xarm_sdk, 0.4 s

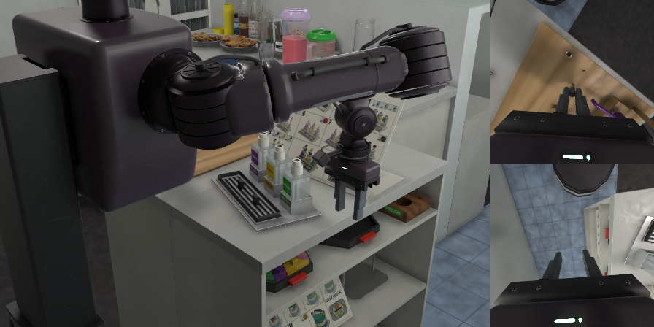R 491 -155 159, 0 0 -100, 4 100 0, 40. L 457 570 60, 0 0 -100, -52 86 0, 12. Base. Camera -379 -820 783, 59 68 -43, 75 -66 -1
right.set_servo_cartesian([490.5, -155.2, 159.2, -179.9, 0.1, 177.7])
right.set_gripper_position(312)
left.set_servo_cartesian([456.5, 569.6, 60.1, 179.9, -0.1, -148.9])
left.set_gripper_position(92)
base.move(0.0, 0.0, 0.0)

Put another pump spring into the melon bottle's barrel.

right.set_servo_cartesian([490.3, -155.4, 159.4, -179.9, 0.1, 177.7])
left.set_servo_cartesian([476.8, 509.7, 103.4, 180.0, -0.1, -151.3])
left.set_gripper_position(0)
base.move(0.0, 0.1, 0.0)
